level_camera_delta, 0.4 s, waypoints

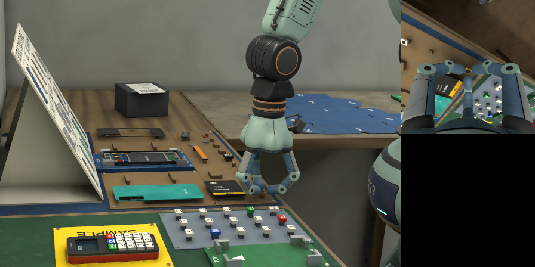R 137 423 1161, 0 100 0, 22 0 -97, 17, tips 0 -16 133, 14 8 132, -14 8 132. Base. Camera 435, 1 26 96, 100 -6 0

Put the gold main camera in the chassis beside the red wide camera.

R500500500500500500490t500506500i496498500m504498500 B500501500
